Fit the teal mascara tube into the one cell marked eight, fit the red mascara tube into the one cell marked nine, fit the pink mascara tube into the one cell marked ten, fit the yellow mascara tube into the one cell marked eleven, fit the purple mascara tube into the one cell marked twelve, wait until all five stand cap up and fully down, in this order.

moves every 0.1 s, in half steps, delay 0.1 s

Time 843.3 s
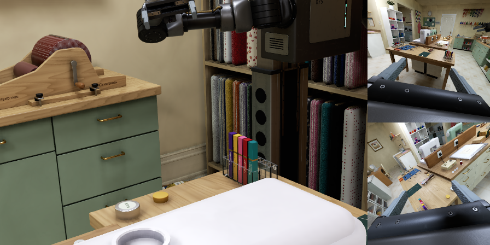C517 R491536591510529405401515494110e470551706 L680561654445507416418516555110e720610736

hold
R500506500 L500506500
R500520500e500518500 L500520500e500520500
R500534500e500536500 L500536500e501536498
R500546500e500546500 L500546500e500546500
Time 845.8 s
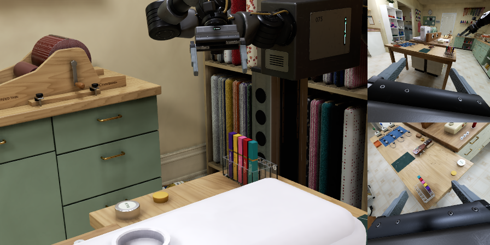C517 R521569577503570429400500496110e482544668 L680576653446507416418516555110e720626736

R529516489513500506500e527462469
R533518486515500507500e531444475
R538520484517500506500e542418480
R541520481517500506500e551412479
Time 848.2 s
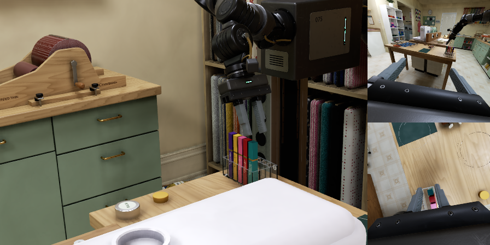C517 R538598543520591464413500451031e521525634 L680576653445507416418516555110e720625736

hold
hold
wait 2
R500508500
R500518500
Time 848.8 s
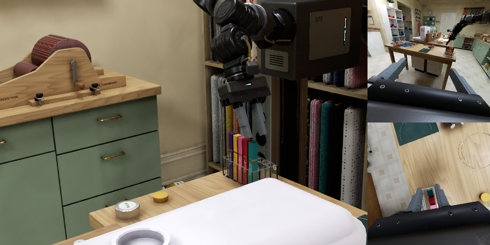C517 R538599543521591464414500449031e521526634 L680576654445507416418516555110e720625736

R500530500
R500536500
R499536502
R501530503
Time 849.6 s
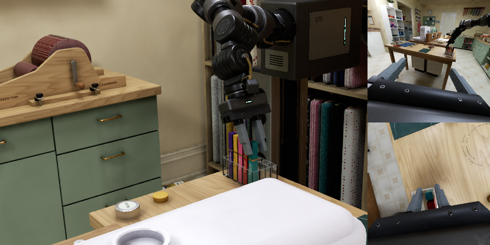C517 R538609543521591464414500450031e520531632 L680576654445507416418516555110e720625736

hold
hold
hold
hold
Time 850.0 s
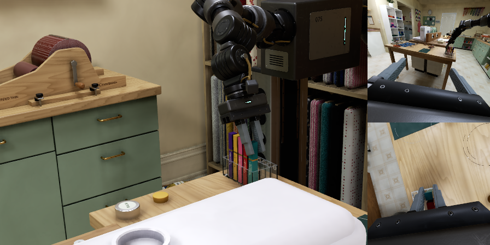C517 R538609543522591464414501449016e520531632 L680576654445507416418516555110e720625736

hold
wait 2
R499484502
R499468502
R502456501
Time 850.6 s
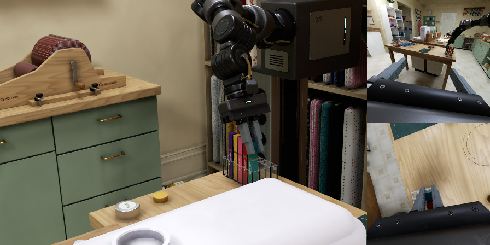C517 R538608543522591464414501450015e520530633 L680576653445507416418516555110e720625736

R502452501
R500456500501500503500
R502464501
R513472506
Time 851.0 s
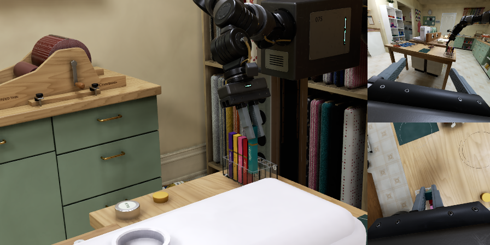C517 R538599544521591464414500450015e521525634 L680576654445507416418516555110e720625736

R524482515
R531494527
R533500535e472498518
R525504538e470502517
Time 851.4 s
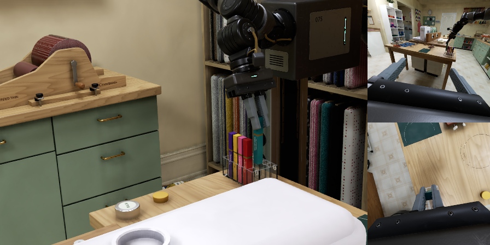C517 R542595547521591464414500450015e521522636 L680576654445507417418516555110e720625736

R517506534501500498500
R513506525
R505504513
R501502507
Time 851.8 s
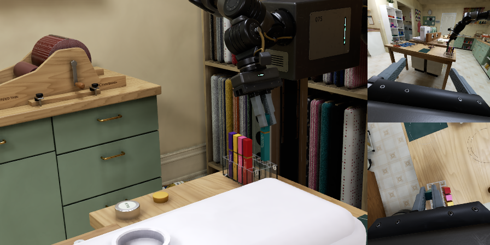C517 R547596554521591464414500450015e515522639 L679576654445507417418516555110e720625736

hold
hold
hold
R502502501
R500504500
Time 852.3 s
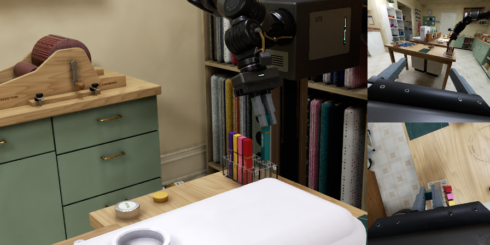C517 R547596554521591464414501450015e514522640 L680576654445507416418516555110e720625736

R500506500
R500510500
R499512502
R499510502
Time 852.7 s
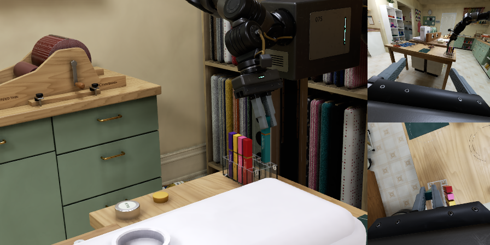C517 R547598554521591464414500450015e514523639 L680576654445507416418516555110e720625736

R500510500
R500510500
R500510500
R500510500
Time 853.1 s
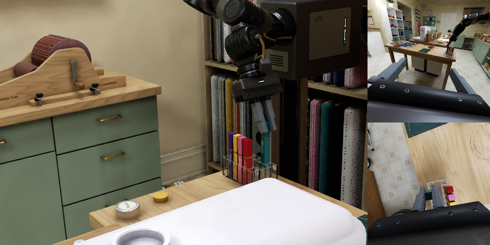C517 R547600554521591464414501450015e514524639 L680576654445507416418516555110e720625736

R500510500
R500510500
R499510502
R501510503
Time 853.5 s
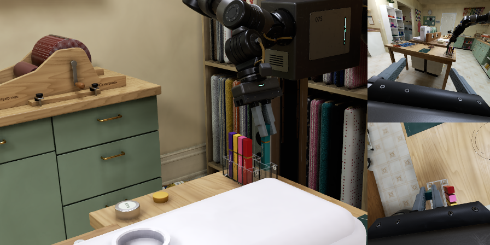C517 R547603554521591464414500450015e514525639 L680576654445507416418516555110e720625736

R501510503
R500512500
R500512500
R500510500
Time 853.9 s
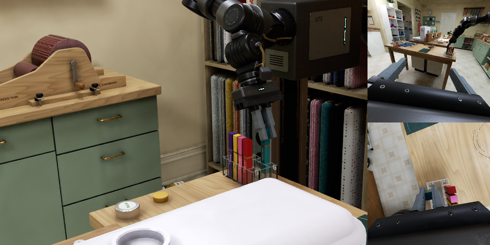C517 R547605555521591464414500450015e513526638 L680576654445507416418516555110e720625736

R500510500
R500510500
R499510502
R501510503
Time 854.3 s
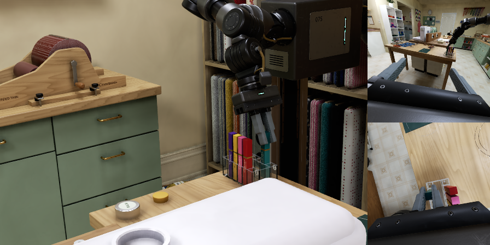C517 R547608554521591464414501450015e513528638 L680576654445507416418516555110e720625736

R502508501
R500506500
R500504500
R500500500
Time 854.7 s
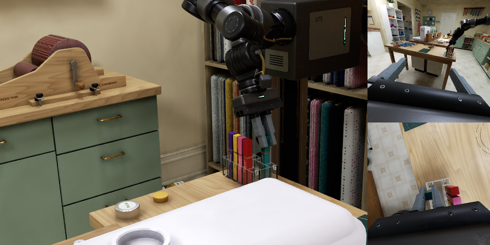C517 R547609555521591464414501450015e513528638 L680576654445507416418516555110e720625736

hold
hold
hold
hold
hold
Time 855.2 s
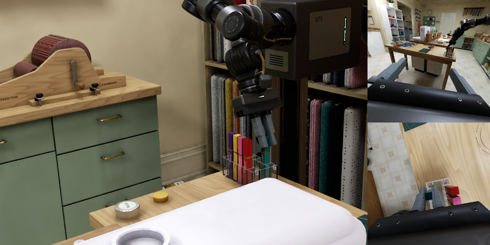C517 R547609555521591464414500450015e513528638 L680576654445507416418516555110e720625736

R500500500500500500516
hold
hold
hold
hold
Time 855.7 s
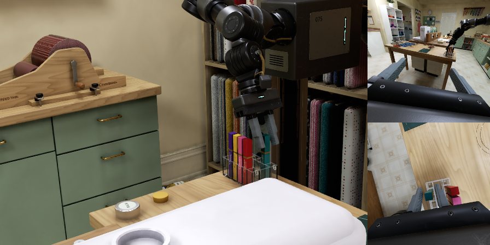C517 R547609555521591464414500450031e513528638 L680576654445507416418516555110e720625736

R500492500
R500480500
R499468502
R499458502
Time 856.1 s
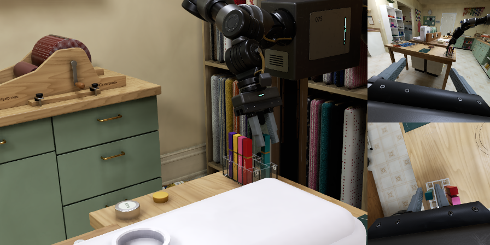C517 R547607554522591464414501450031e513527638 L680576653445507417418516555110e720625736

R496458498
R492470499504500502500
R479486493
R468498488503500503500
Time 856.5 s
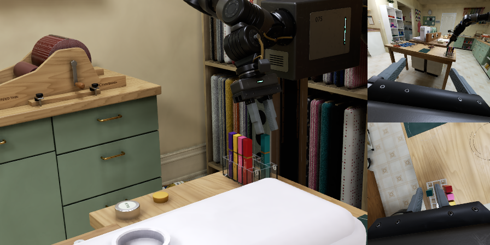C517 R546599554521591465414501450031e514523639 L680576654445507416418516555110e720625736

R458502485505500504500
R456502485
R466504487504502502500
R476504491504502502500
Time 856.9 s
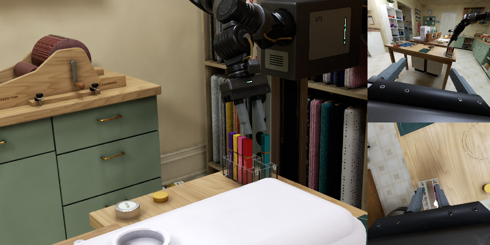C517 R538599551519593467414500450031e517523637 L680576654445507416418516555110e720625736

R486502496
R494500499
hold
hold
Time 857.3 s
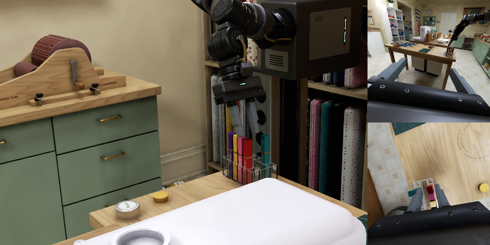C517 R534600550518593469413500450031e518524636 L680576654445507416418516555110e720625736

R500500500
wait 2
R500502500
R500506500500498500500
R500512500
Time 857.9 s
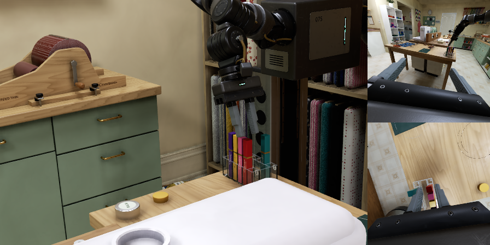C517 R534600550518593469413500450031e518524636 L680576654445507416418516555110e720625736

R500516500
R502518501
R502516501
R500510500
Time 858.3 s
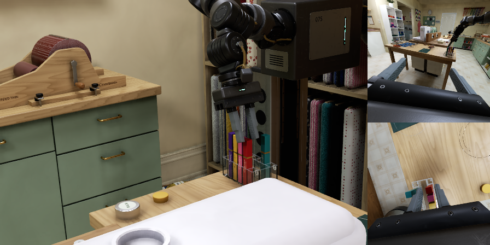C517 R534604550519593469414500450031e518526636 L680576654445507416418516555110e720625736

R500504500
hold
R500500500500500500469
hold
hold
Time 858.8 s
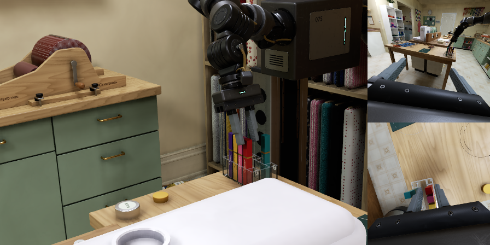C517 R534605550518593469414500450031e518526635 L680576654445507416418516555110e720625736

hold
hold
hold
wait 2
R501482503
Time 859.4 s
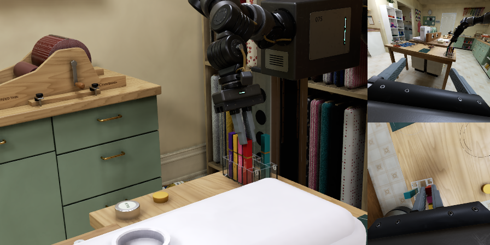C517 R534605550518593469414500450015e518526635 L680576654445507416418516555110e720625736

R501466503
R499454502
R498452499
R502454501
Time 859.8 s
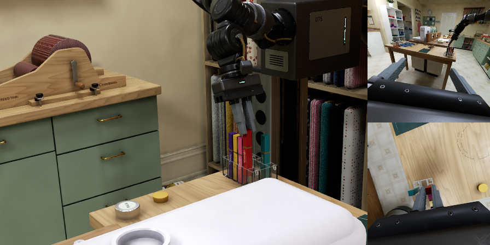C517 R534598550519593469414500450015e518523636 L680576654445507416418516555110e720625736

R506460501
R515470505
R524480511
R523490522
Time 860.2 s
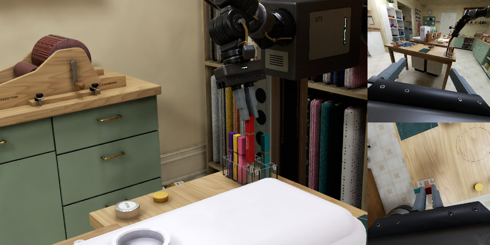C517 R536590551518593469414500450015e521519637 L680576654445507416418516555110e720625736

R515500531
R503506537e460506526
R498508539498500499500
R507510532
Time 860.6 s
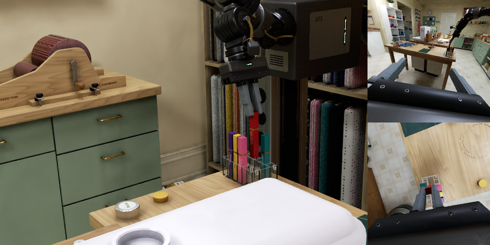C517 R538590557518593468414500450015e516517641 L680576654445507417418516555110e720625736

R520510524498500499500
R522506514
R515504507
R508502501
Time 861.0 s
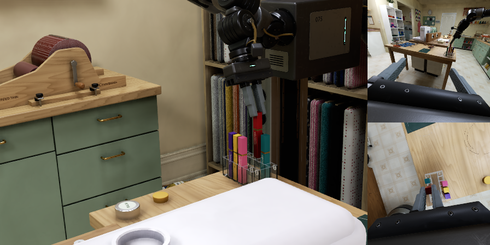C517 R542592562519593467414500450015e510519645 L680576654445507416418516555110e720625736

hold
hold
hold
R500500500498500499500
hold
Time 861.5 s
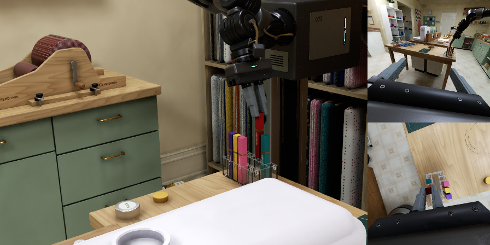C517 R542592562519592467414500450015e510519644 L680576654445507416418516555110e720625736

R499502502
R502504501
R502508501
R500510500
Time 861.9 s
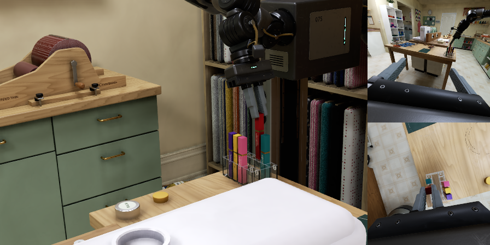C517 R543593562519592466414500450015e510520645 L680576654445507417418516555110e720625736

R499510502
R500510500
R500510500
R500510500
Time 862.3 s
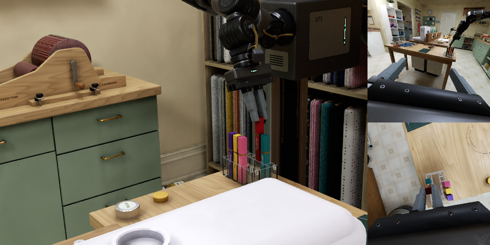C517 R542596562519592467414500450015e509521644 L680576654445507416418516555110e720625736

R502510501
R500512500
R500510500
R500510500
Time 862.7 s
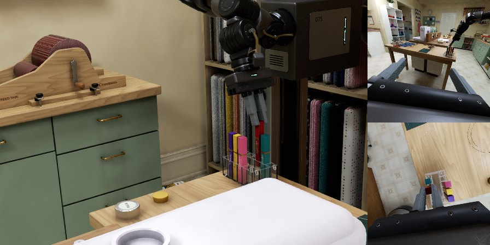C517 R542598562519592467414500450015e509522644 L680576654445507416418516555110e720625736

R502510501
R500510500
R500510500
R500510500
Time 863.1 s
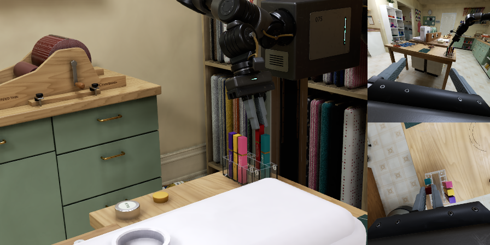C517 R543600562519592467414500450015e509523643 L680576654445507416418516555110e720625736

R500510500
R500510500
R500510500
R500510500
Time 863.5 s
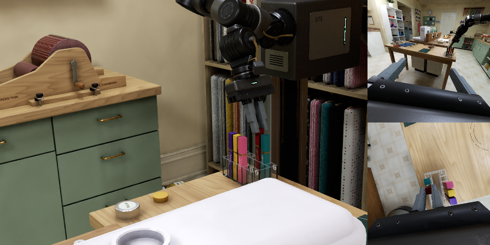C517 R543603561519592466414500450015e509524643 L680576654445507416418516555110e720625736

R501510503
R501512503
R500508500
R500504500
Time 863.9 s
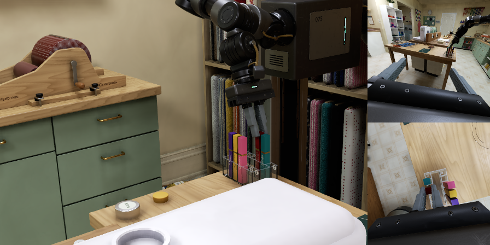C517 R543605562519592466414500450015e508526643 L680576654445507416418516555110e720625736

R500500500
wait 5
R500500500500500500516
hold
hold
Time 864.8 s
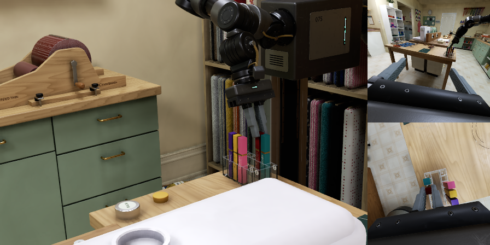C517 R543605562519592466414500450015e508526643 L680576654445507416418516555110e720625736

hold
hold
hold
R500496500
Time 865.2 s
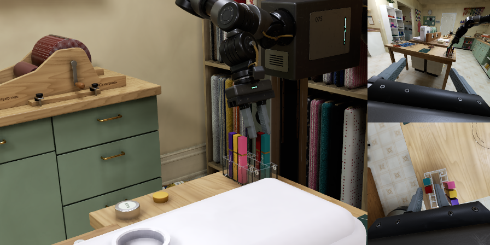C517 R543605562519592466414500450031e508526642 L680576654445507416418516555110e720625736

R500490500
R500484500
R499476502
R497474501
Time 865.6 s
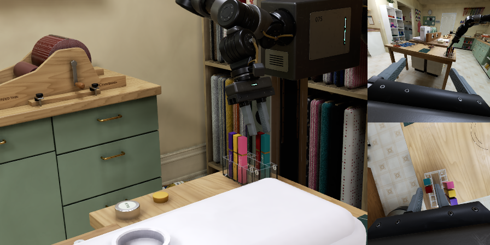C517 R543603561519592466414500450031e508525643 L680576654445507416418516555110e720625736

R495480498
R487488490502500501500
R477496483
R468500479502500501500
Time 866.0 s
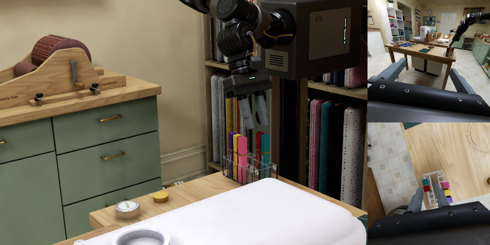C517 R540599560519592467414500450031e510523643 L680576654445507416418516555110e720625736

R462502476502500501500
R464504477504500502500
R474502484
R485500489
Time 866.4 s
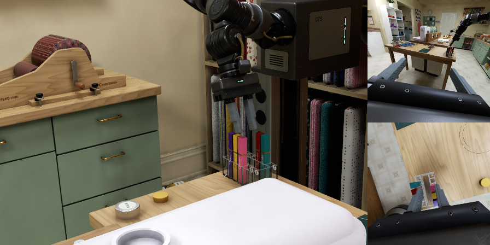C517 R533600555518593469414500450031e513523640 L680576654445507416418516555110e720625736

R493500497
R496500500
R498500499
hold
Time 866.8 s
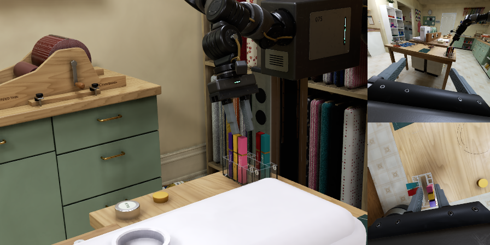C517 R531600554518593469414500450031e514523639 L680576654445507416418516555110e720625736

hold
hold
R499504502
R501510503
R502514501
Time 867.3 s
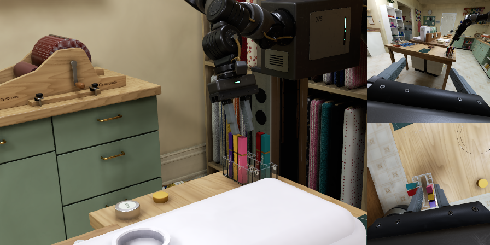C517 R531600554518593469414500450031e514524639 L680576654445507416418516555110e720625736

R500516500
R500516500
R500514500
R502508501
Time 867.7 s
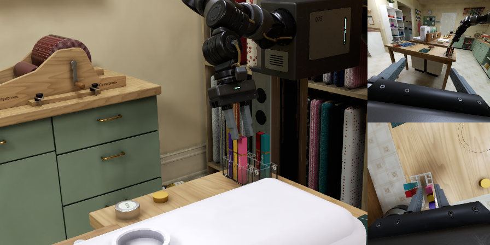C517 R531604554518593469414500450031e513525639 L680576654445507416418516555110e720625736

hold
R500500500
R500500500500500500469
hold
hold
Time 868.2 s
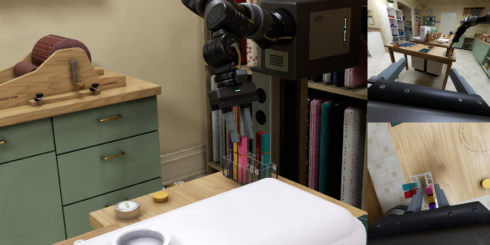C517 R532605554518593469414500450031e513526639 L680576654445507416418516555110e720625736

hold
hold
hold
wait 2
R499482502
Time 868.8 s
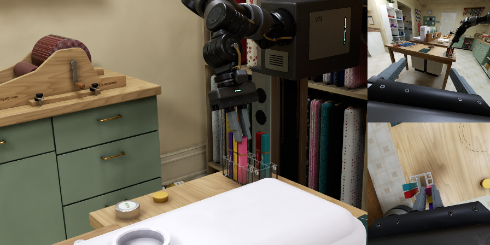C517 R532605554518593469414500450015e513526639 L680576654445507416418516555110e720625736

R499466502
R500454500
R500452500
R500454500
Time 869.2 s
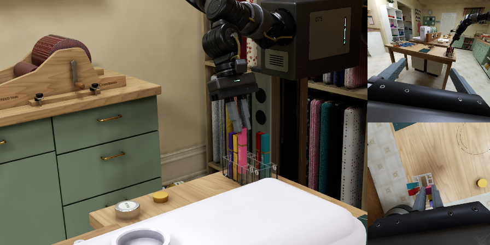C517 R531598554518593469414500450015e514523640 L680576654445507416418516555110e720625736

R506460501
R517472506
R525480512
R521490521
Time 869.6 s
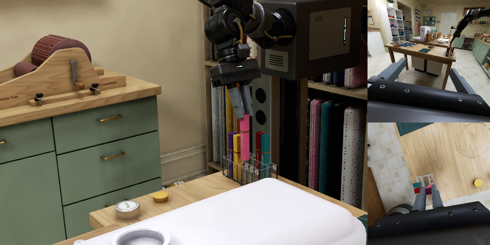C517 R534590555518593469414500450015e516518641 L680576654445507416418516555110e720625736

R514498528
R504506535
R501508538e461514524
R509510533498500499500e465516519
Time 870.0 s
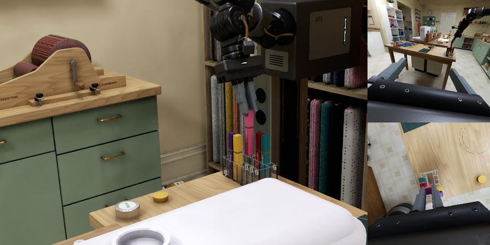C517 R536590561518593469414500450015e512517645 L680576654445507417418516555110e720625736

R519510522
R518506513
R515504505
R510502502
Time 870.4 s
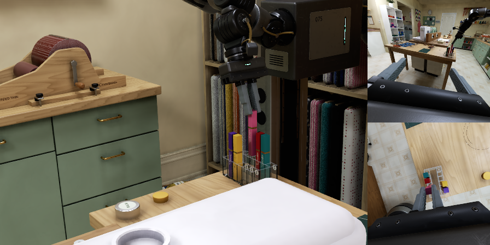C517 R539592566518593468413500450015e507519647 L680576654445507416418516555110e720625736

hold
R502498501
hold
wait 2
R500502500
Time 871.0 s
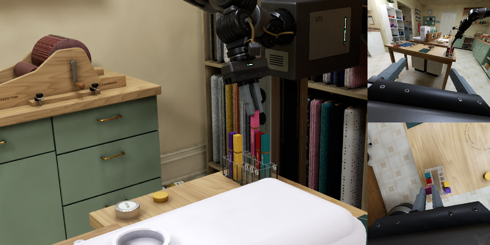C517 R540592566519593468414500450015e507519647 L680576654445507416418516555110e720625736

R500504500
R500506500
R500510500
R500512500
